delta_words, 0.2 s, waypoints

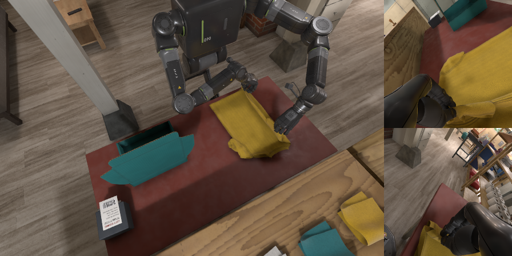R 269 879 735, 0 100 -1, 93 0 38, 0, tips 14 39 125, 21 49 125, 2 49 126, -13 47 121, -28 49 109. L 377 850 455, 0 100 1, 81 0 59, 0, tips 15 -37 125, 21 -50 125, 4 -48 125, -12 -47 121, -28 -49 109. Base. Camera 932, -4 88 48, 100 5 0

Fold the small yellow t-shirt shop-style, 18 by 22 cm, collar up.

R left 11 down 7 near 5 tipaway 0t506536481i498479490m503490494r500500500l500500500 L left 18 down 16 near 9 tipaway 0t505462480i497522489m501509495r500500500l500500500 B500500500
